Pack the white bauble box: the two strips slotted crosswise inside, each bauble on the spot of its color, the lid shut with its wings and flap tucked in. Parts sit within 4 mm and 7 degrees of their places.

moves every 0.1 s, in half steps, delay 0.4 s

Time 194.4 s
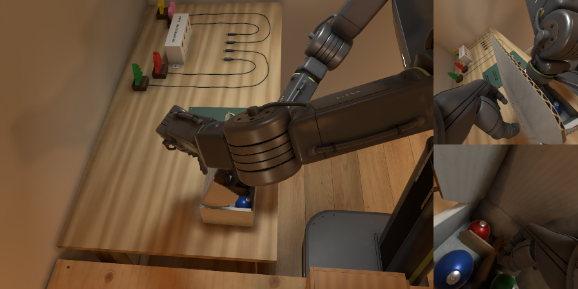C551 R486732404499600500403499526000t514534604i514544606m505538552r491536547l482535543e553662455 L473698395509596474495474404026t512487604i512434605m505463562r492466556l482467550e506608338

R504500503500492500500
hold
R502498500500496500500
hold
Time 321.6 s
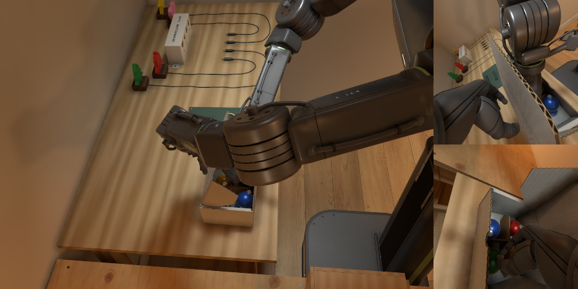C551 R493730406513595529428529437003t512528604i513549606m505537560r492534553l482533548e536648467 L473698395509596474495474404026t512487604i512434605m505463562r492466556l482467550e506608338

R503498506496498514500
R503498506496498516500
R505498505496500514500
R504498503498500514500
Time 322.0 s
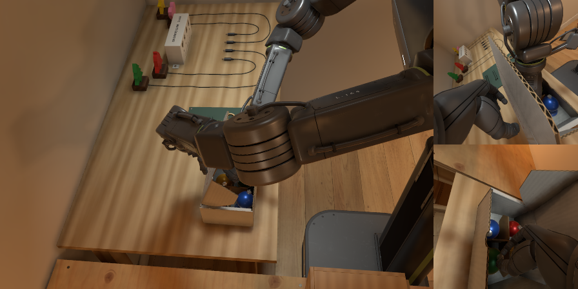C551 R493729406508596528427525436003t512528604i513549606m505537560r492534553l482533548e537648469 L473698395509596474495474404026t512487604i512434605m505463562r492466556l482467550e506608338

R504498503e501500506
hold
hold
hold
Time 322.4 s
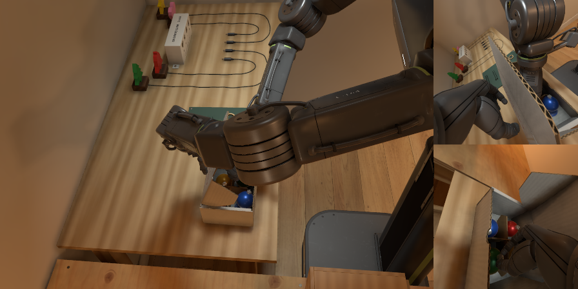C551 R493729407501596527426519436003t512528604i513549606m505537560r492534553l482533548e539649472 L473698395509596474495474404026t512487604i512434605m505463562r492466556l482467550e506608338

hold
hold
R504500501498500500500t502503499m500500499
hold
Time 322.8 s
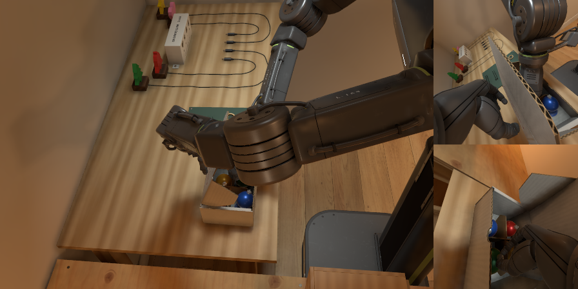C551 R493729407498596527425516435003t512528604i513549606m505537560r492534553l482533548e539649472 L473698395509596474495474404026t512487604i512434605m505463562r492466556l482467550e506608338

R502502500
hold
R502500500
hold
Rt499503500
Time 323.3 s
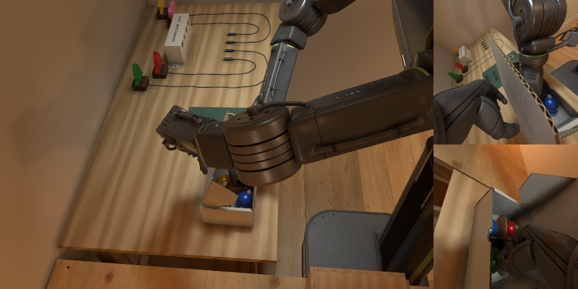C551 R493729407498597526425516435003t514527604i513549606m505537559r492534553l482533548e539649473 L473698395509596474495474404026t512487604i512434605m505463562r492466556l482467550e506608338

hold
hold
Rt500502499i500498499
Rt501500500i500501500
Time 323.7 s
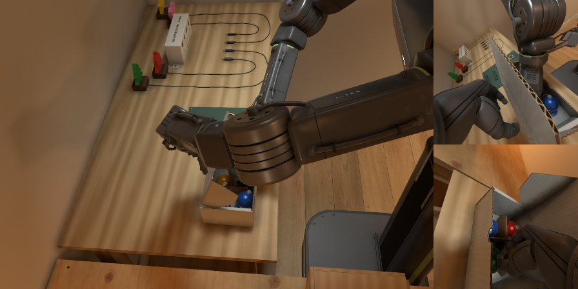C551 R493729407498597526425516435003t514527604i513549606m505537559r492534553l482533548e539649472 L473698395509596474495474404026t512487604i512434605m505463562r492466556l482467550e506608338

Rt501499500
Rt501498500i500502500
Rt501498500i500503500
Rt500497500i499503500
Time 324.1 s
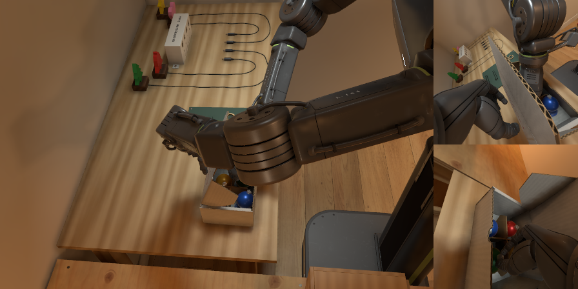C551 R493729407498597526425516435004t513527605i513549605m505537559r492534553l482533548e539649473 L473698395509596474495474404026t512487604i512434605m505463562r492466556l482467550e506608338

Rt499496500i499506500m500500501r500500501l500500501
Rt499498500m500500502r500500502
Rt499499500
Rm500500502r500500502l500500501
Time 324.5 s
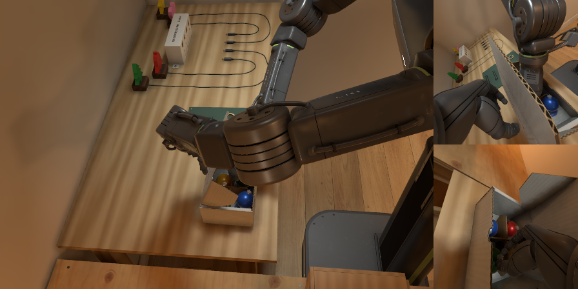C551 R493729407498597526425516435006t514525605i513551605m505537559r492534553l482533548e539649473 L473698395509596474495474404026t512487604i512434605m505463562r492466556l482467550e506608338

Rl500500501
hold
hold
R502498500503498494500
